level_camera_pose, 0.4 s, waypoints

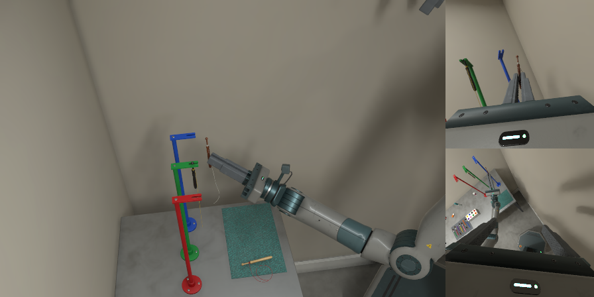R 497 460 979, -41 91 -2, 55 26 79, 128. L -63 846 850, -86 -36 35, 27 25 93, 8. Camera 1137, -3 69 73, 100 4 0
R624615495459591498555526579128 L484712462414464535527525593008

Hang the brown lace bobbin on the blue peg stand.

L483701460413451505503504600000
